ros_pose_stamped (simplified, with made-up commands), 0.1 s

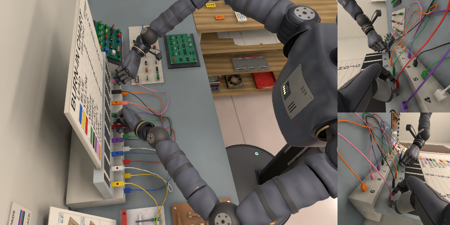R 692 -250 128, 81 16 -56, -13 99 9, 4, tips 15 34 125, 17 62 126, 7 45 63, -10 43 56, -22 42 51. L 677 -34 128, 82 -2 -57, -5 99 -9, 6, tips 16 -31 125, 17 -59 126, 7 -45 63, -10 -43 56, -22 -42 51. Base. Camera 512 449 992, -3 -53 -85, -100 2 2
right_pose: {position: {x: 0.6920, y: -0.2501, z: 0.1282}, orientation: {x: -0.035, y: 0.884, z: 0.071, w: 0.461}}
right_gripper: {position: 0.0040}
right_thumb: {thumb_x: 0.0148, thumb_y: 0.0343, thumb_z: 0.1247}
right_index: {index_x: 0.0165, index_y: 0.0617, index_z: 0.1262}
right_middle: {middle_x: 0.0069, middle_y: 0.0448, middle_z: 0.0627}
right_ring: {ring_x: -0.0099, ring_y: 0.0433, ring_z: 0.0558}
right_little: {little_x: -0.0221, little_y: 0.0416, little_z: 0.0513}
left_pose: {position: {x: 0.6774, y: -0.0340, z: 0.1275}, orientation: {x: -0.042, y: 0.884, z: -0.031, w: 0.464}}
left_gripper: {position: 0.0057}
left_thumb: {thumb_x: 0.0156, thumb_y: -0.0311, thumb_z: 0.1252}
left_index: {index_x: 0.0173, index_y: -0.0585, index_z: 0.1264}
left_middle: {middle_x: 0.0066, middle_y: -0.0451, middle_z: 0.0630}
left_ring: {ring_x: -0.0103, ring_y: -0.0432, ring_z: 0.0560}
left_little: {little_x: -0.0220, little_y: -0.0420, little_z: 0.0511}
base: {forward: 0.0000, left: 0.0000, turn_left: 0.000}

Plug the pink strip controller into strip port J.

right_pose: {position: {x: 0.6797, y: -0.2522, z: 0.1380}, orientation: {x: -0.035, y: 0.883, z: 0.071, w: 0.462}}
right_gripper: {position: 0.0109}
right_thumb: {thumb_x: 0.0148, thumb_y: 0.0283, thumb_z: 0.1237}
right_index: {index_x: 0.0155, index_y: 0.0667, index_z: 0.1252}
right_middle: {middle_x: 0.0069, middle_y: 0.0448, middle_z: 0.0647}
right_ring: {ring_x: -0.0099, ring_y: 0.0423, ring_z: 0.0578}
right_little: {little_x: -0.0221, little_y: 0.0416, little_z: 0.0523}
left_pose: {position: {x: 0.6655, y: -0.0341, z: 0.1363}, orientation: {x: -0.043, y: 0.884, z: -0.032, w: 0.464}}
left_gripper: {position: 0.0132}
left_thumb: {thumb_x: 0.0156, thumb_y: -0.0251, thumb_z: 0.1242}
left_index: {index_x: 0.0163, index_y: -0.0665, index_z: 0.1255}
left_middle: {middle_x: 0.0066, middle_y: -0.0441, middle_z: 0.0660}
left_ring: {ring_x: -0.0103, ring_y: -0.0422, ring_z: 0.0580}
left_little: {little_x: -0.0220, little_y: -0.0410, little_z: 0.0521}
base: {forward: -0.0001, left: 0.0000, turn_left: 0.000}
